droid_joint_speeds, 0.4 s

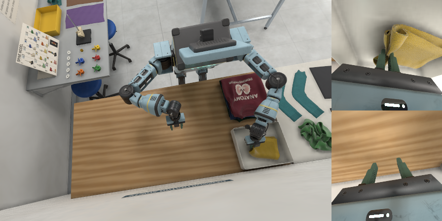R joints 124 53 -84 116 82 -91 62, 512 -239 182, 31 0 -95, -2 100 -1, 54. L joints 121 30 -109 69 79 -62 44, 701 254 44, 38 10 -92, 0 99 10, 9. Torso joints 393. Base. Camera 763 -256 1270, -33 -3 -94, 15 98 -9

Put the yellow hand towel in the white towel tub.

[0.00, 0.00, 0.00, 0.00, 0.00, 0.00, 0.00, 0.51, -0.04, -0.02, 0.03, -0.04, 0.03, 0.02, -0.03, 0.95, 0.000, 0.000, 0.000, 0.000]
